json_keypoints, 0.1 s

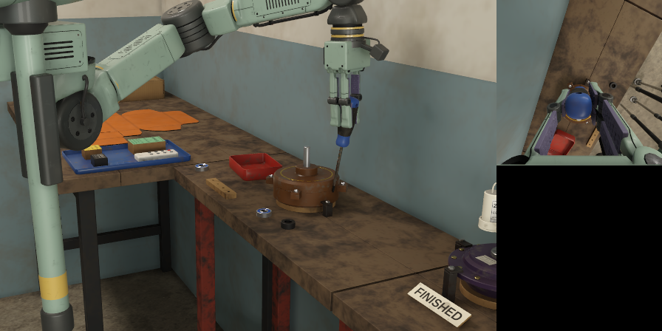R 662 -326 1005, 0 -6 -100, -100 -2 0, 31. Base. Camera -400 -1068 1282, 69 66 -28, 69 -72 0
{"arm": {"points": [662.1, -319.1, 1124.9, 687.8, -325.8, 1005.1, 636.3, -326.6, 1005.2]}, "base": [0.0, 0.0, 0.000]}

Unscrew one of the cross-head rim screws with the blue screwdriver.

{"arm": {"points": [662.1, -301.8, 1128.2, 687.1, -301.6, 1008.2, 636.9, -302.4, 1008.3]}}
